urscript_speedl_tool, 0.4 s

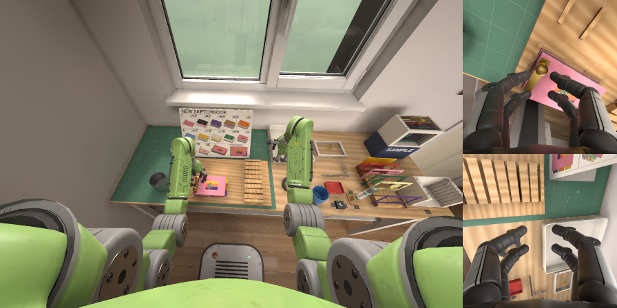R 237 643 458, -3 97 26, 5 -25 97, 39, tips 19 -28 147, 18 28 147, -18 28 147, -18 -28 147. L -182 751 359, 6 99 -12, 91 -1 42, 30, tips 18 23 146, 18 -23 147, -18 -22 146, -18 22 146. Base. Head 2 55. Camera 831, 0 82 58, 100 0 0

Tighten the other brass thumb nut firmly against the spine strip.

speedl(in_tool([0.000, -0.001, -0.001, 0.00, 0.00, 0.00]), a=5) # right
rq_move(175) # right
set_thumb([0.000, 0.000, 0.000]) # right
set_index([0.000, 0.000, 0.000]) # right
set_middle([0.000, 0.000, 0.000]) # right
set_ring([0.000, 0.000, 0.000]) # right
speedl(in_tool([-0.078, -0.029, 0.005, -0.26, 0.02, -1.94]), a=5) # left
rq_move(193) # left
set_thumb([0.000, 0.000, 0.000]) # left
set_index([0.000, 0.000, 0.000]) # left
set_middle([0.000, 0.000, 0.000]) # left
set_ring([0.000, 0.000, 0.000]) # left
set_base([0.000, 0.000, 0.000])
set_head([0.00, 0.00])
